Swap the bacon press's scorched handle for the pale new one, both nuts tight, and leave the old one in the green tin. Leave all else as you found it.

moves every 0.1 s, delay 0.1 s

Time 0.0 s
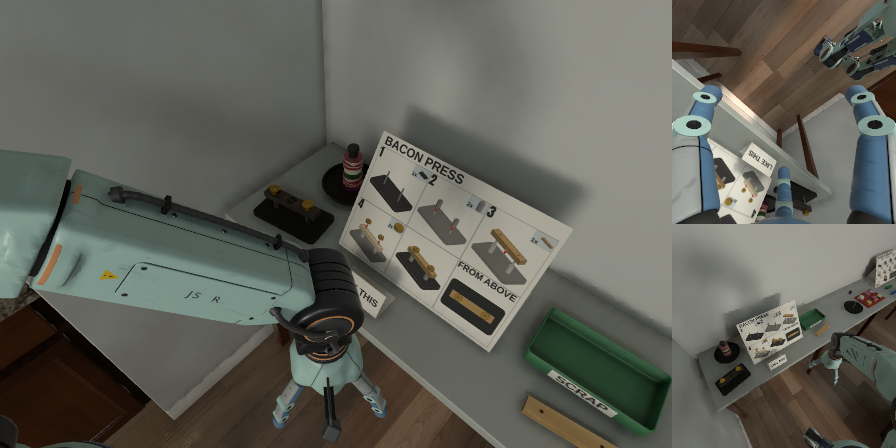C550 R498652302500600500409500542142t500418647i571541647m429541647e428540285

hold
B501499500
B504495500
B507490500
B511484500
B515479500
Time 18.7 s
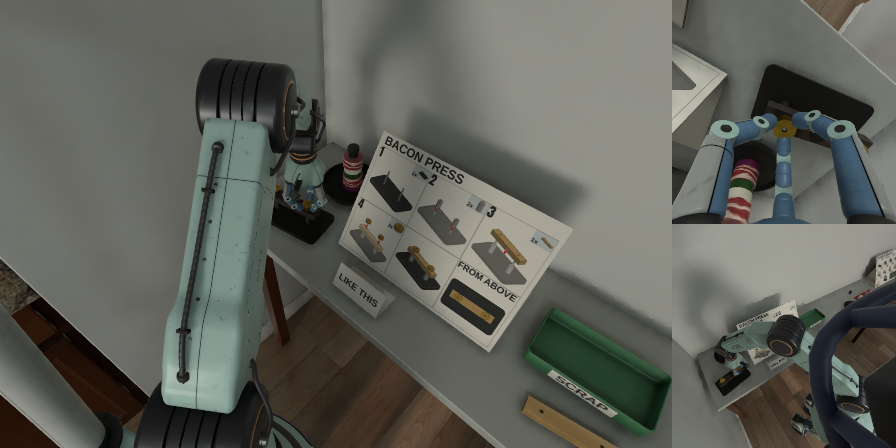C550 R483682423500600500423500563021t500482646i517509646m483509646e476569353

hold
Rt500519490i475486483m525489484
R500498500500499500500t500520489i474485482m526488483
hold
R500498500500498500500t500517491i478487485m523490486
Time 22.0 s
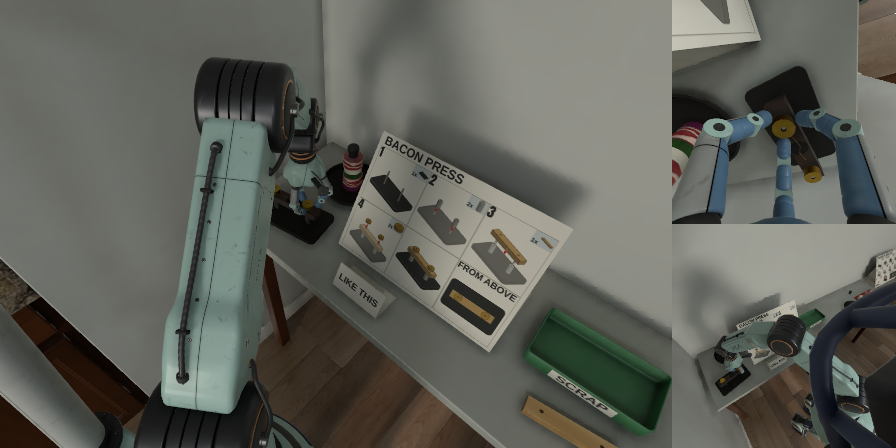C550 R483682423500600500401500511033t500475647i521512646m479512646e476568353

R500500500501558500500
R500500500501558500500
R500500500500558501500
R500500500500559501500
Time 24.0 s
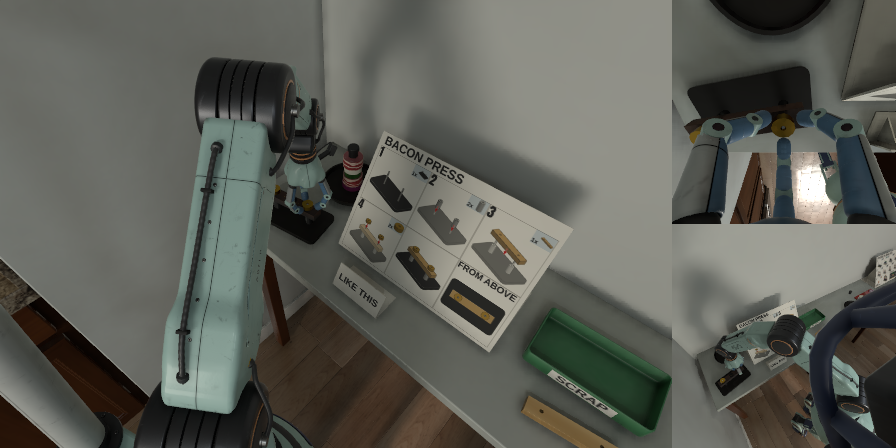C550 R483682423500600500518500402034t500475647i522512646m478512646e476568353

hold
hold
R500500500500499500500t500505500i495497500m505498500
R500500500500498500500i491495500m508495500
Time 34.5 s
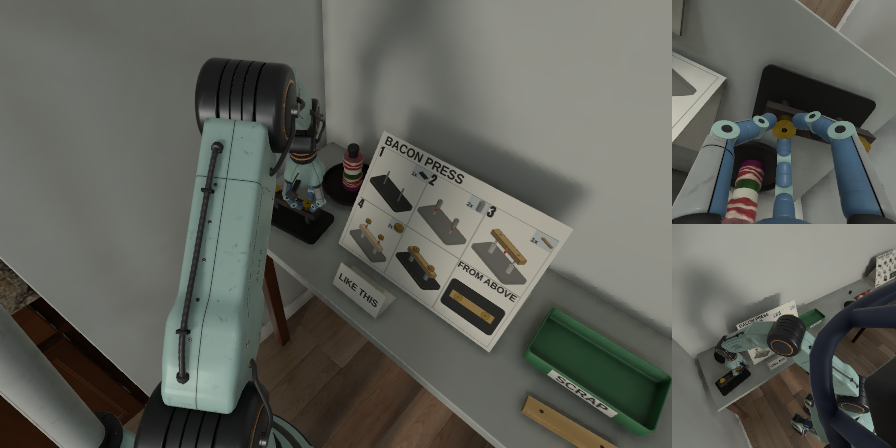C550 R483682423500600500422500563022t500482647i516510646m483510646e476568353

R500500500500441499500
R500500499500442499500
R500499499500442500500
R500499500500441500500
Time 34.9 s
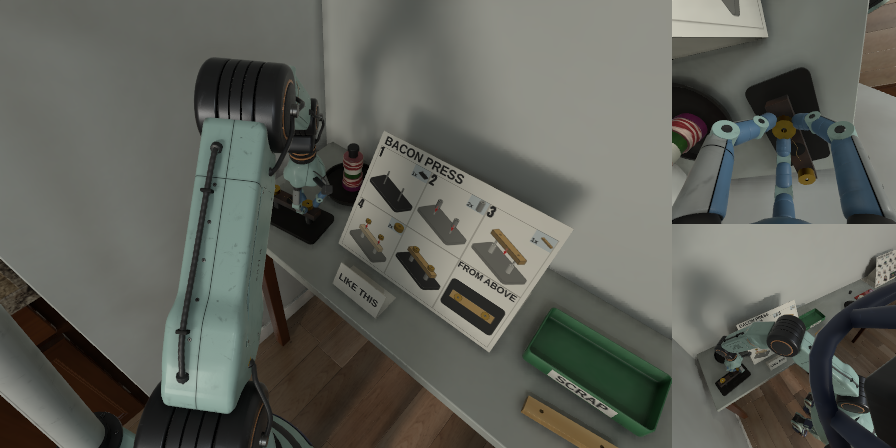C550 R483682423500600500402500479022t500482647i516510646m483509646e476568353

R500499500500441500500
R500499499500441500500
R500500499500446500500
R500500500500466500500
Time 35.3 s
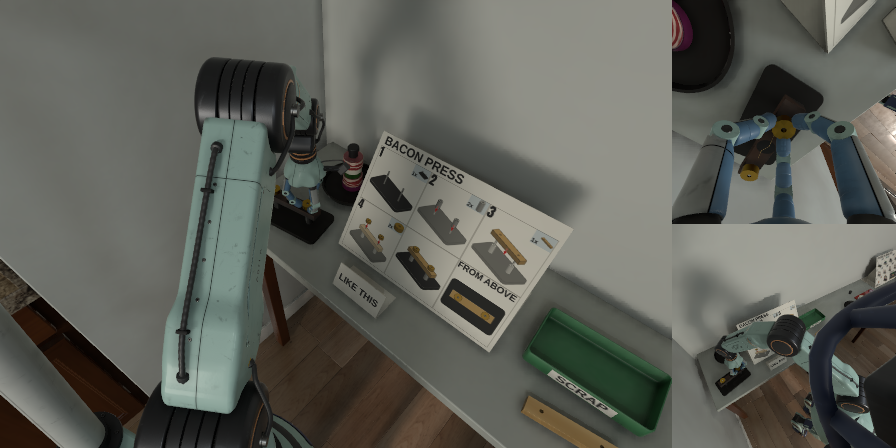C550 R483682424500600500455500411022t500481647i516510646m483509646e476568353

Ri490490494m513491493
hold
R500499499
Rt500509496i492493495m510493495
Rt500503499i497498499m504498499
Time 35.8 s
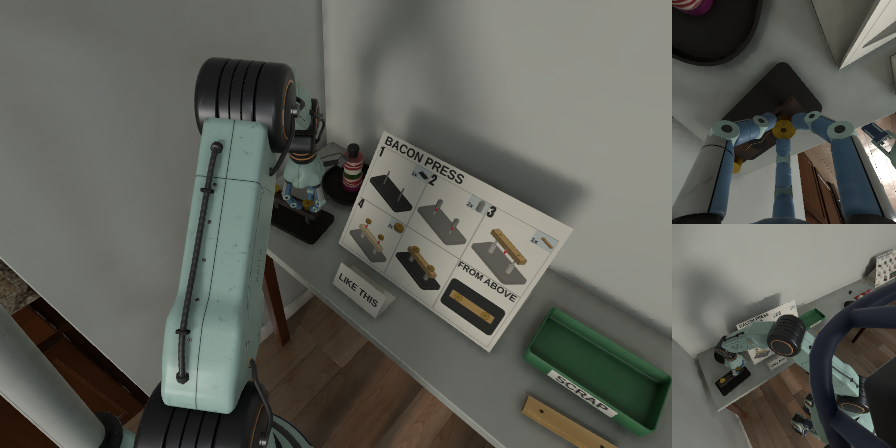C550 R483682424500600501473500404022t500481647i516509646m483509646e476568353

R500500500499503500500t500499500i501501500m499501500
R500500500499509500500t500497500i503502500m497502500
R500500500500518500500t500495500i504503500m496502500
R500500500500535500500t500494499i505503500m495503500
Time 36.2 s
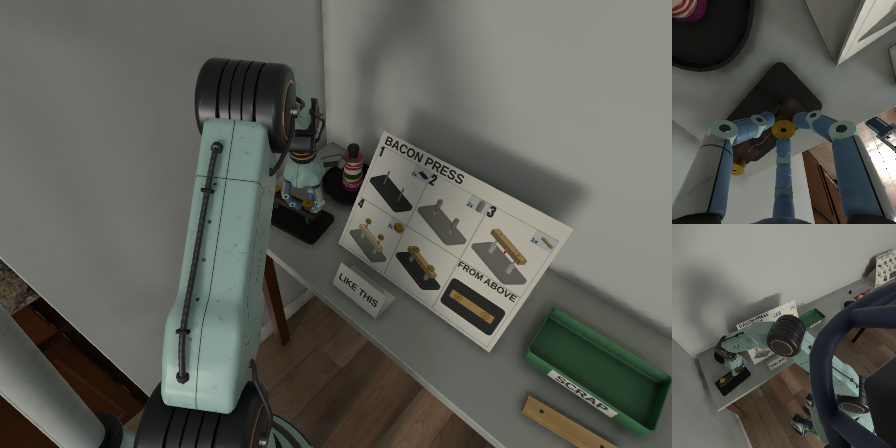C550 R483682423500600500459500409028t500478647i519511646m480511646e476568353

R500500500500550500500t500496499i503502500m498502500
R500500500500556500500
R500499500500558500500i501500500
R500500500500559500500t500501500
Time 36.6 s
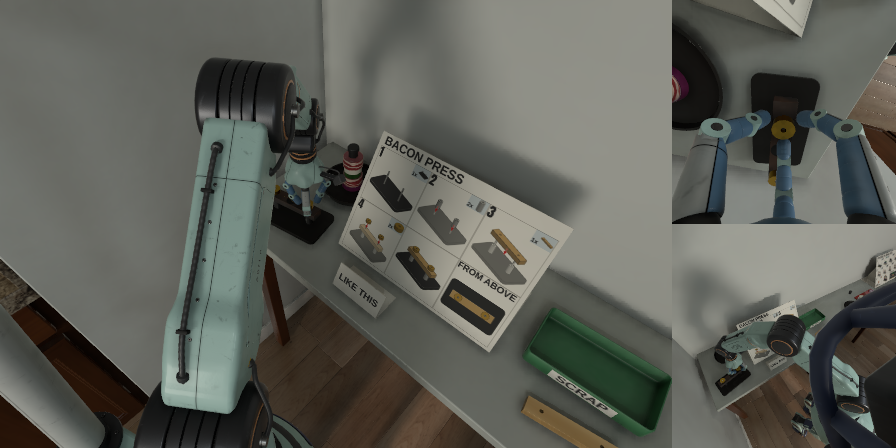C550 R483682423500600500406500467035t500474646i522513646m478513646e476568353

R500500500500558500500
R500500500500558500500
R500500500500559500500
R500500500500558500500
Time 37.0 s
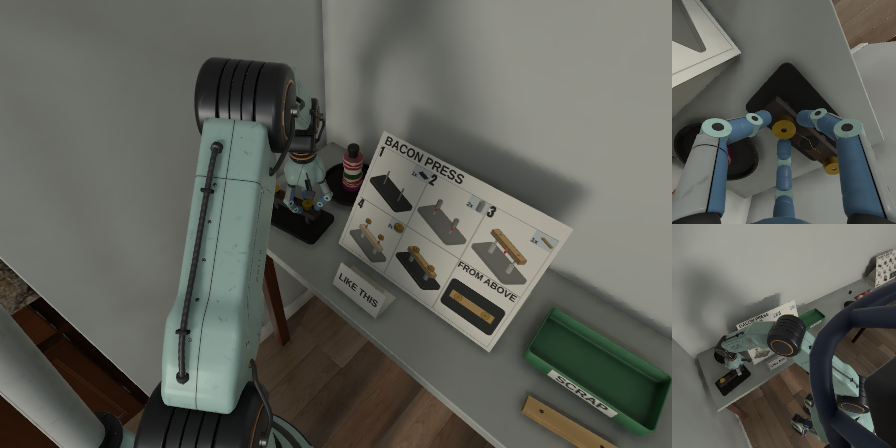C550 R483682423500600500410500543035t500475646i522513646m478513646e476568353

R500500500500558500500
R500500500500558500500
R500500500500558500500
R500500500500559500500
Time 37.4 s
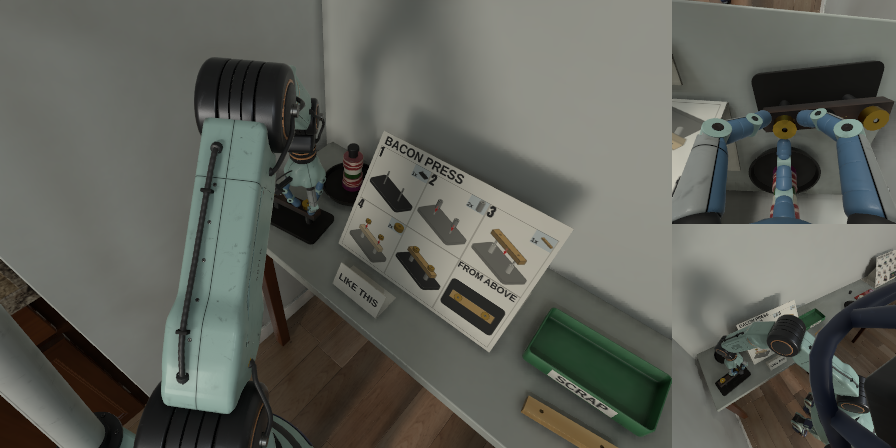C550 R483682423500600500475500597035t500475646i522513646m478513646e476568353

R500500500500559500500
R500500500500558500500
R500500500501559500500
R500500500501558500500
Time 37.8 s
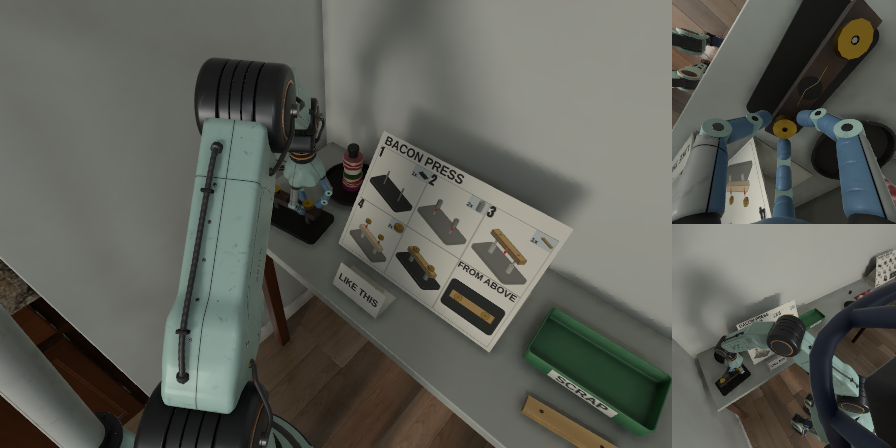C550 R483682423500600500569500573035t500475646i522513646m478513646e476568353

R500500500500558500500
R500500500500558500500
R500500500500559500500
R500500500500558500500
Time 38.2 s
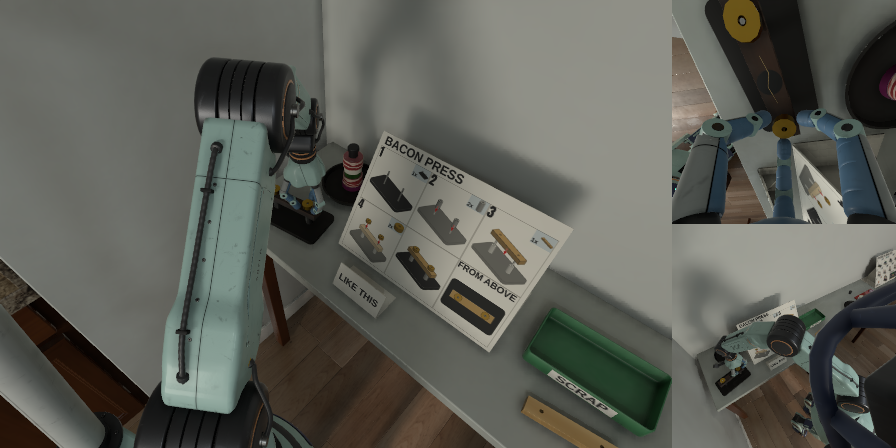C550 R483682423500600500600500503035t500475646i522513646m478513646e476568353

R500500500501558500500
R500500500501559500500
R500500500500558500500
R500500500500558500500
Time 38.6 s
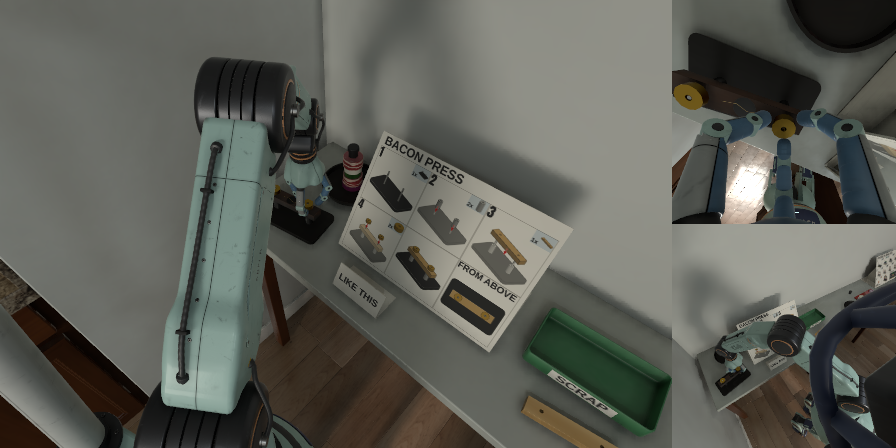C550 R483682423500600500557500418035t500475646i522513646m478513646e476568353

R500500500500554500500
R500500500500534500500
hold
hold
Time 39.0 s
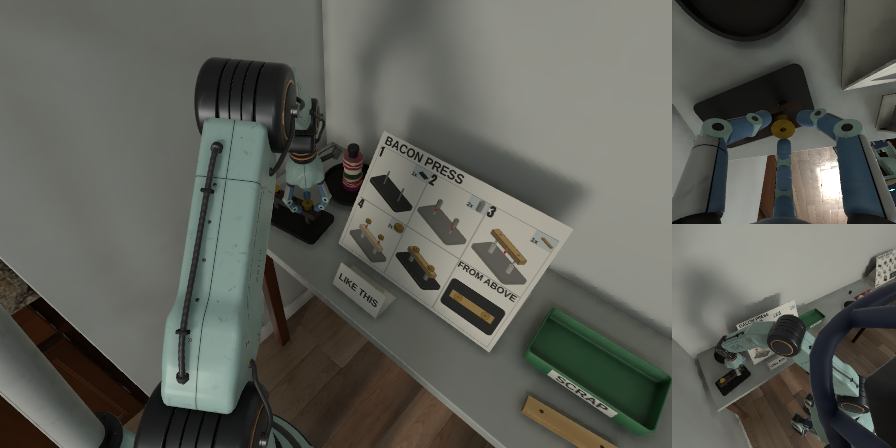C550 R483682423500600500508500400035t500475646i522513646m478513646e476568353

hold
Rt500510500i491495500m509495500
R500499500500499500500t500503499i496498498m504498498
Rt500503500i497498500m503498500
R500500500500498500500t500501500
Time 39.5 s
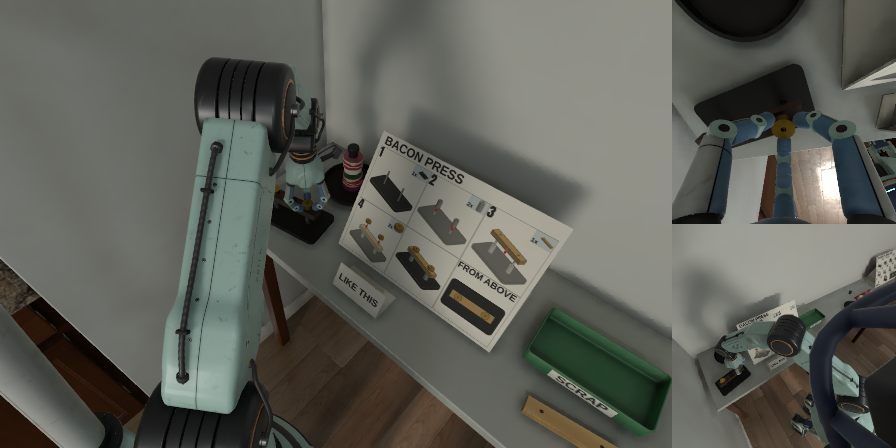C550 R483682423500600500509500400026t500478646i518511646m482511646e476568353

R500500500500492500500t500506498i494496498m506497498
R500500500500484500500t500510496i489493495m511494495
R500500500500467500500t500512495i486492493m514492493
R500500500500450500500
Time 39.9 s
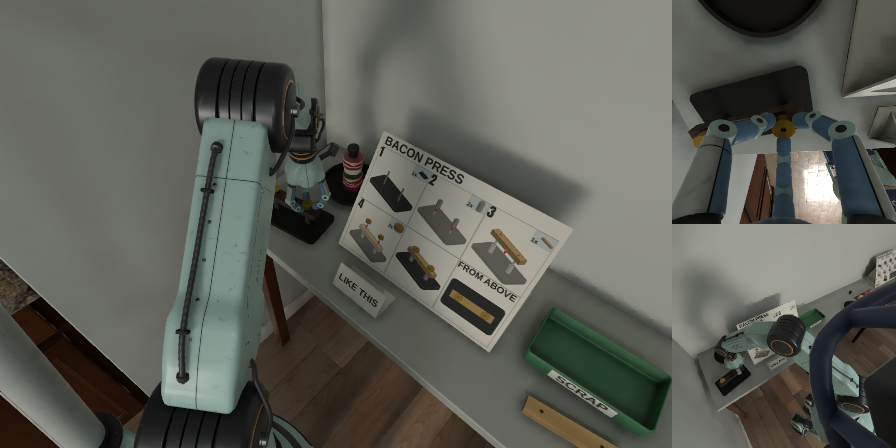C550 R483682424500600500537500407022t500481646i516510646m483509646e476568353

R500500500500443500500t500510496
R500499499500442500500
R500499499500440500500i488492494
R500500499500441500500m513494494
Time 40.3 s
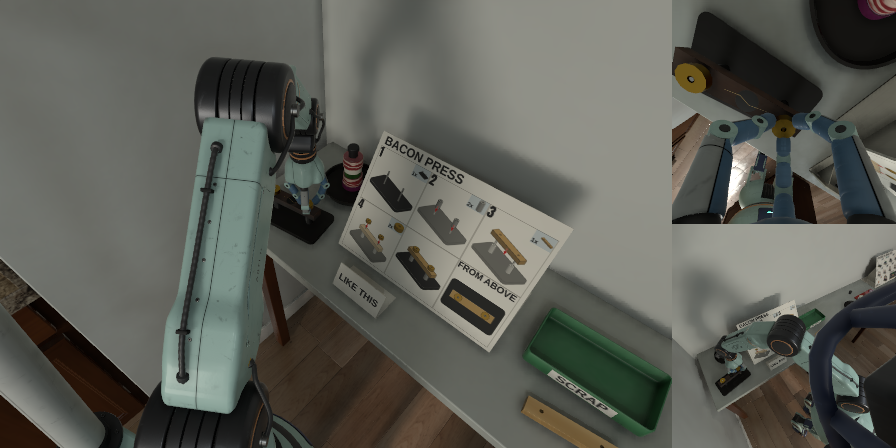C550 R483682424500600500591500458022t500481646i516510646m483509646e476568353

R500500499500441500500
R500499499500441500500
R500500500499441500500
R500500500499441500500
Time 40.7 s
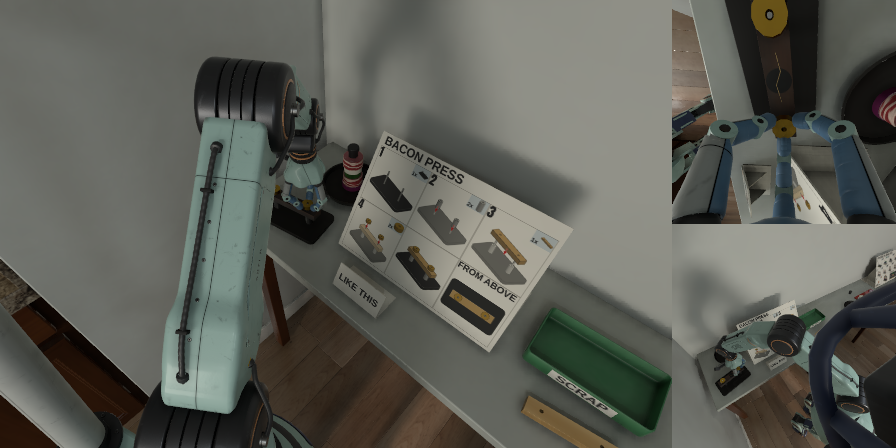C550 R483682424500600500589500545022t500481646i517510646m484510646e476568353

R500499499500442500500
R500500499500442500500
R500500500500440500500
R500500500500441500500
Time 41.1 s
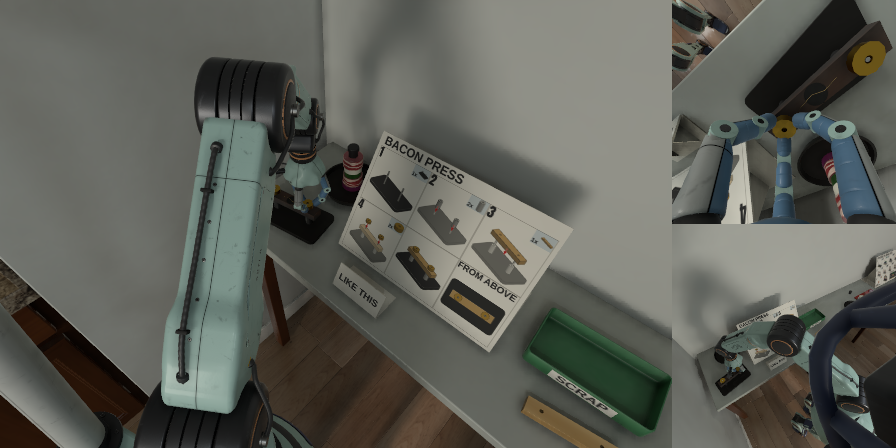C550 R483682424500600500510500599022t500481646i517510646m483510646e476568353

R500500500500441500500
R500499500500441500500
R500500500500441500500
R500500500500441499500
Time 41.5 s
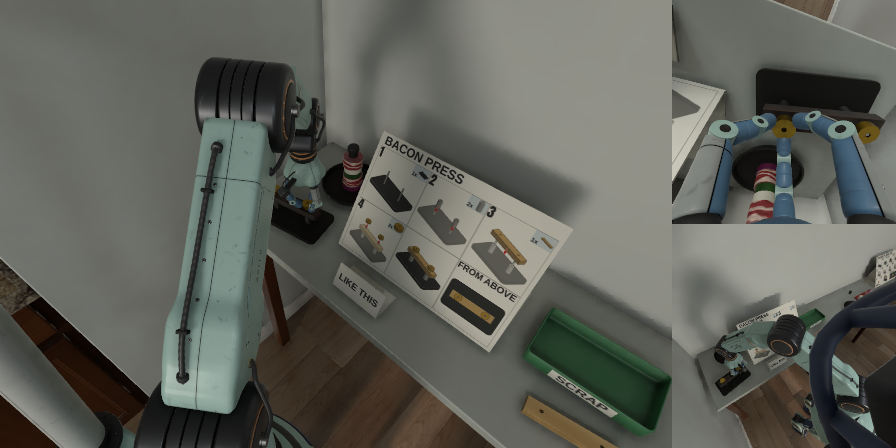C550 R483682424499600500437500578022t500481646i517510646m483510646e476568353

R500500500500441499500
R500500500500442500500
R500500500500441500500
R500500500500442500500
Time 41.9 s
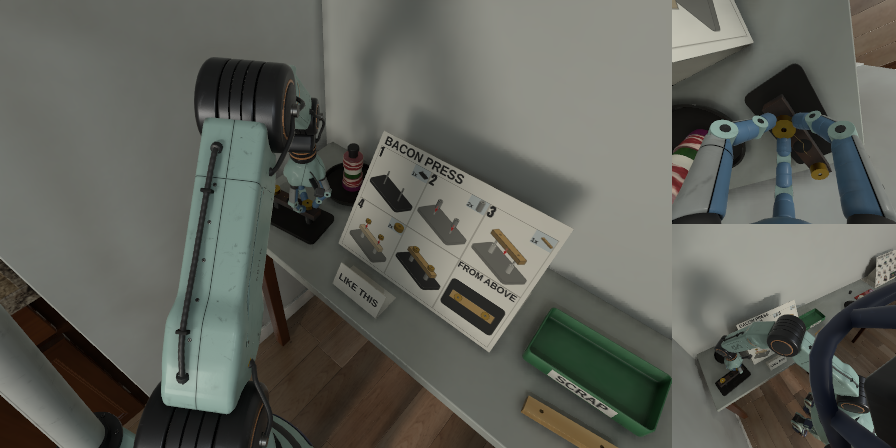C550 R483682424500600500400500500022t500481646i516510646m483509646e476568353

R500500500500441500500
R500500500500441500500
R500500499500441500500
R500500499500445500500
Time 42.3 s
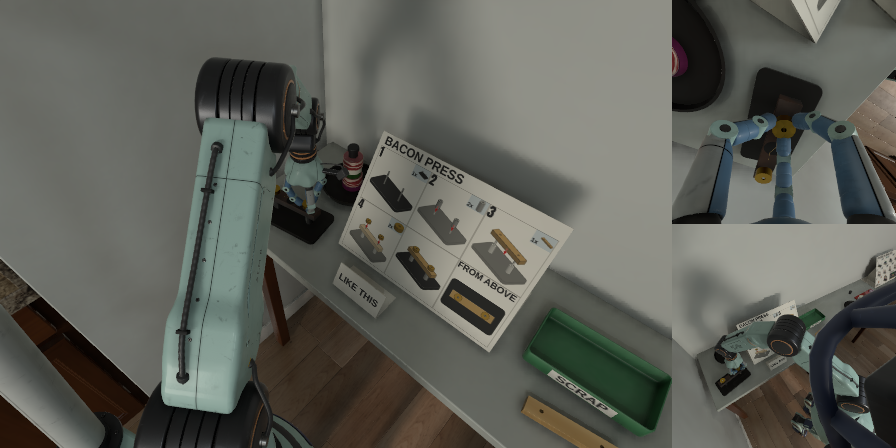C550 R483682424500600500437500422022t500481646i516510646m483509646e476568353

R500500500500466500500
R500500500500488500500
hold
hold
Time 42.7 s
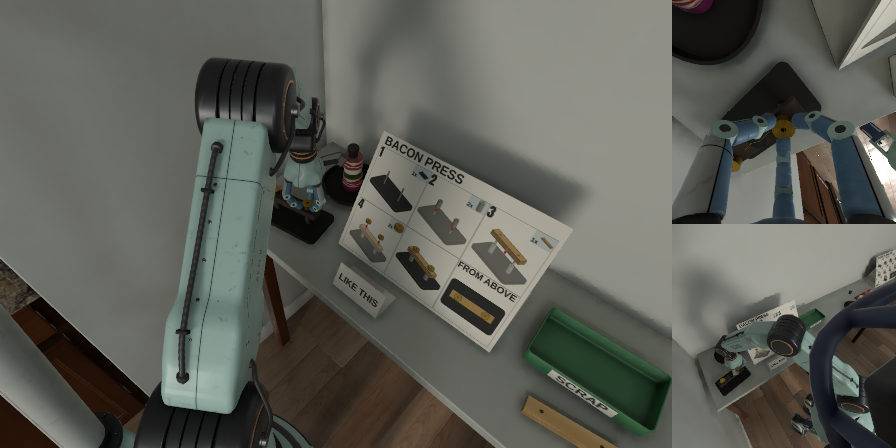C550 R483682424500600500475500403022t500481646i516510646m483509646e476568353

R500500500500502500500t500507497i490494495m511496495
R500500500500504500500t500502499i497498499m504498499
R500500500500509500500t500499500i501501500m499500500
R500500500500518500500t500497500i503502500m497501500
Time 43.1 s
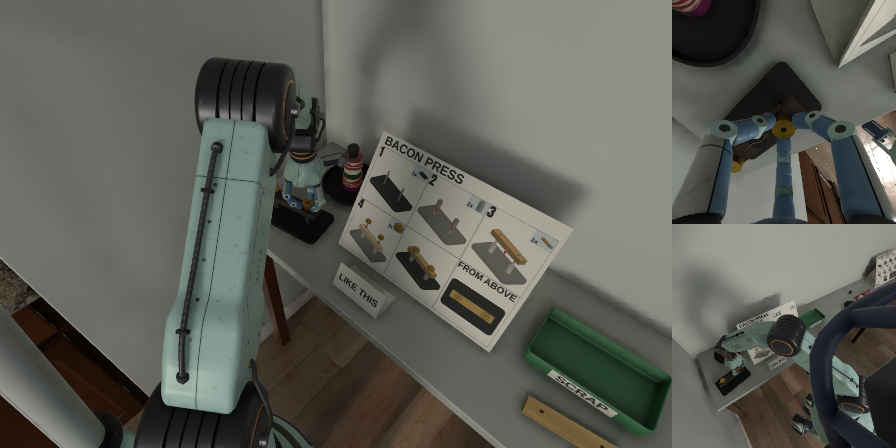C550 R483682423500600500468500405024t500480646i517510646m483510646e476568353

R500500500500535500500t500496500i503502500m496502500
R500500500500550500500
R500500500500557500500i502501500
R500500500500558500500t500499500i502501500
